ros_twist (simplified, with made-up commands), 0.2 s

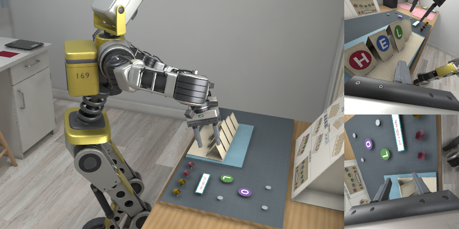R 345 -288 105, 19 -31 -93, -82 47 -32, 56. L 429 -31 51, -16 -87 -47, -98 18 0, 0. Base. Camera -120 -1441 817, 24 86 -44, 97 -26 3

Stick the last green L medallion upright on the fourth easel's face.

right_twist: {linear: {x: 0.042, y: -0.205, z: -0.048}, angular: {x: 0.54, y: 0.38, z: 0.09}}
right_gripper: {position: 0.056}
left_twist: {linear: {x: 0.001, y: 0.000, z: 0.002}, angular: {x: 0.00, y: 0.00, z: 0.00}}
left_gripper: {position: 0.000}
cmd_vel: {linear: {x: 0.000, y: 0.000}, angular: {z: 0.00}}
